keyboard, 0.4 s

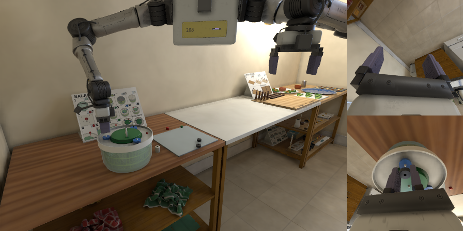R -308 316 762, 0 100 0, -32 0 95, 25. L 347 53 560, 0 100 0, 98 0 -18, 94. Base. Camera 498, 0 32 95, 100 1 0

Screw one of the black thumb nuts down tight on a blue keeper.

R> f16 x25
